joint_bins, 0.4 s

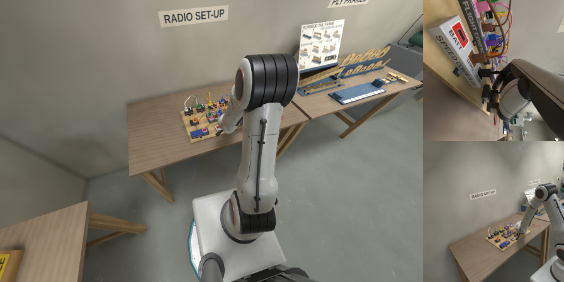R joints 9 23 130 60 -49 -62, 608 -234 34, 8 -73 -68, 99 -3 15, 2, tips 23 50 154, 26 85 157, 8 62 106, -14 57 92, -31 56 84. Torso joints 508. Base. Camera 12 138 715, 57 -14 -81, -25 -97 0

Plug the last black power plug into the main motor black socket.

139 111 124 120 176 83 8 127 129 128 127 127 128 128 128 129 128 128 129 128 128 128 128 128 128 128
